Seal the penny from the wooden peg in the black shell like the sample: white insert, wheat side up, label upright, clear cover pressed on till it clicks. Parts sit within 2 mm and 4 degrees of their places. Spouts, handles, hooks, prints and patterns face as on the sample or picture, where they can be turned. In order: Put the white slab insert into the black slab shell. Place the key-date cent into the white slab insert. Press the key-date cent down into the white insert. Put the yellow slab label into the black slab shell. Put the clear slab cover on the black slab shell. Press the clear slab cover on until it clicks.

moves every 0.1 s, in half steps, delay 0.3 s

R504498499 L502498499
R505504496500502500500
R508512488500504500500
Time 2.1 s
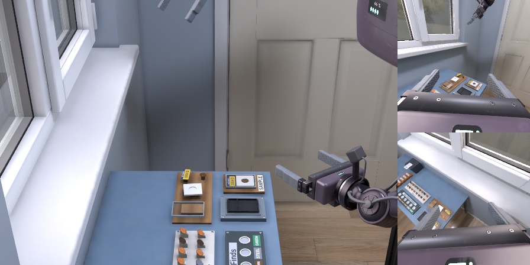C530 R475628628447573457436499577110e585563672 L545669511443507582582506556110e642615431

R516526476500506500500 L504500499
R522544463500510500500
R527558455500516500500
R532568446500518500500
R533572444500518500500
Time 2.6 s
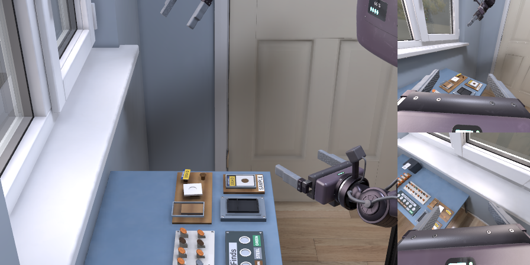C530 R477633624446573459439499579110e586563673 L545669511443507582582506556110e642615431

R533572444500518500500
R533572444500518500500
R534574445500518500500
R534572445501518502500
R534572445501518502500
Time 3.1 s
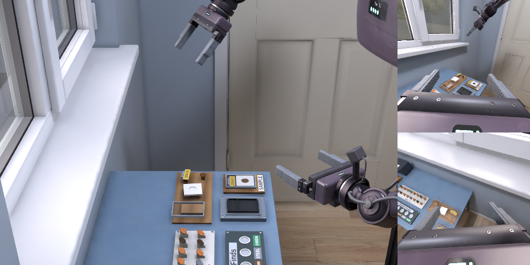C530 R485652610440574469453499588110e580565673 L545669511443507582582506556110e642615431

R533572444498518501500
R532572446498518501500
R532574446500518500500
R534574445500518500500
R534572445500518500500e421590443
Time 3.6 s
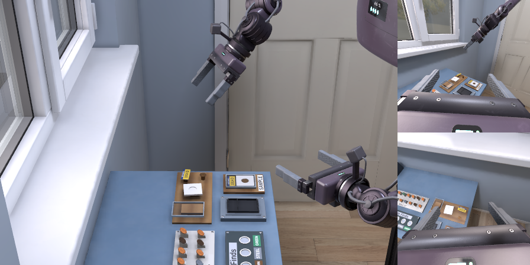C530 R493673594435573479469500595110e562575671 L545669511443507582582506556110e642615431

R534570445500518500500
R533570444500518500500
R536574445500518500500
R532568446498516501500
R530560451498516501500
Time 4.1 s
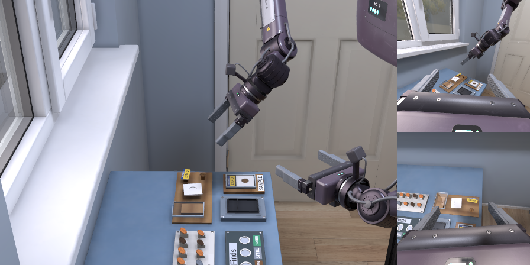C530 R502694579433574491486500599110e540598658 L545669511443507582582506556110e642615431

R524546462500512500500
R518532475500508500500
R511514489
R506504498
hold
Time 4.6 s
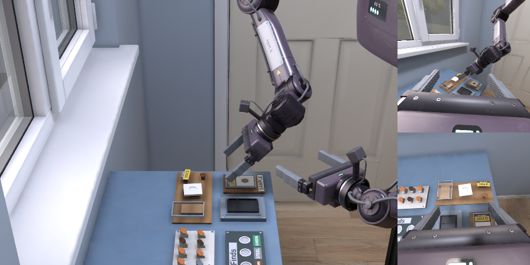C530 R509710567432574500500500600110e532620637 L545669511443507582582506556110e643615431

hold
hold
hold
hold
hold
R503498503
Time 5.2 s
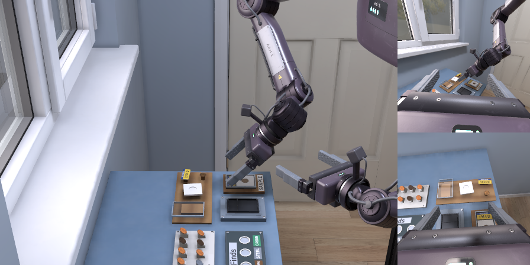C530 R510711566432574500501500600110e532622634 L545669511443507582582506556110e643615431

hold
R503498501
hold
R503500501500500500460
R494502502500500500460
R482508503500498500460
R459516506500496500500
R435526509500494500460
R420534510500492500471
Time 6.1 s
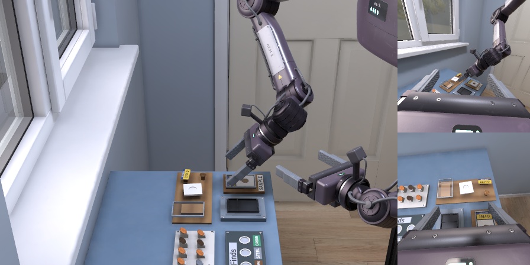C530 R509712566432574500501500600110e532622635 L545669511443507582582506556110e642615431

R416534512499492498500
R433526510499494498500
R457518506
R479508502500498500500
R494500500
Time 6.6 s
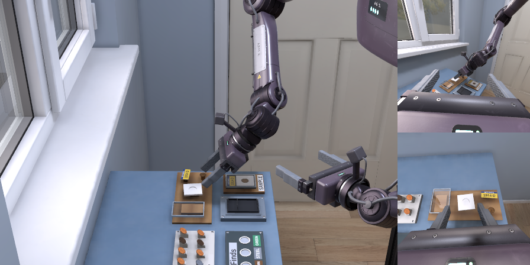C530 R491719568433574497495500600062e536623639 L545669511443507582582506556110e642615431

hold
hold
hold
R500510500
R500518500
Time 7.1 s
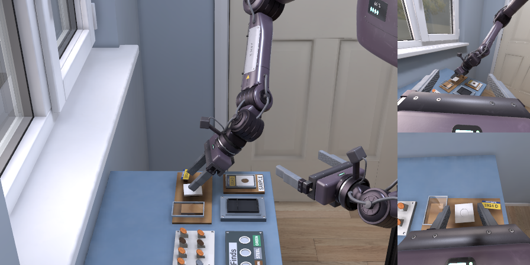C530 R485722569433574496493500600062e536623639 L545669511443507582582506556110e643615431

R502522499
R501520502500498500500
R503512501
hold
hold
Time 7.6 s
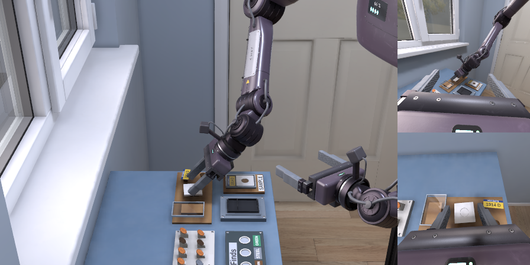C530 R485726568433574496493500600062e536625637 L545669511443507582582506556110e643615431

R501498502500500500484
hold
hold
hold
hold
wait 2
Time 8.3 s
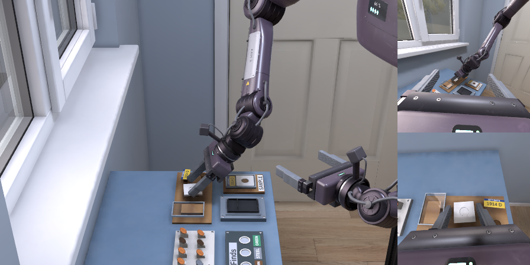C530 R485727569433574495492500600049e536625636 L545669511443507582582506556110e643615431

hold
R503488501
R508476499500502500500
R530472488501504497500
R555478476503504497500
R579488466505506496500
R594494460505506496500
R598496459505506496500
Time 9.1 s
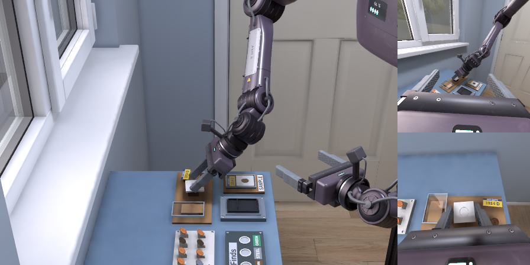C530 R487723568434575496494499600048e537624638 L545669511443507582582506556110e643615431

R593498458505506496500
R580500464503506497500
R563504475503504497500
R538514487503504497500
R517522495
